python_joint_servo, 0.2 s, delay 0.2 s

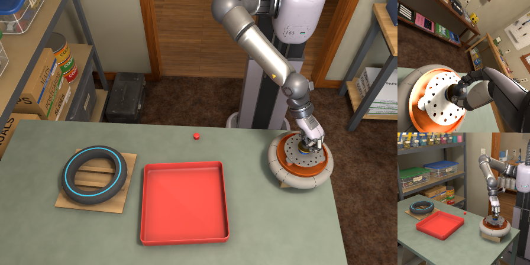R joints 121 27 50 91 -67 -32 11, 566 -4 167, -1 0 -100, 74 67 -1, 26, tips 13 20 104, 20 58 105, 5 59 105, -9 35 48. Torso joints 831. Base. Camera 1129 -300 984, -58 -3 -81, -5 100 0
arm.servo_j([2.115, 0.469, 0.874, 1.590, -1.174, -0.553, 0.187])
arm.gripper.move(0.026)
arm.move_thumb(0.013, 0.020, 0.104)
arm.move_index(0.020, 0.058, 0.105)
arm.move_middle(0.005, 0.059, 0.105)
arm.move_ring(-0.009, 0.035, 0.048)
torso.move(0.831)
base.move(0.000, 0.000, 0.000)

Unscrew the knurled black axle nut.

arm.servo_j([1.725, 0.426, 1.356, 1.071, -0.789, -1.206, -1.169])
arm.gripper.move(0.012)
arm.move_thumb(0.014, 0.038, 0.099)
arm.move_index(0.019, 0.048, 0.103)
arm.move_middle(0.005, 0.049, 0.102)
arm.move_ring(-0.008, 0.035, 0.048)
torso.move(0.830)
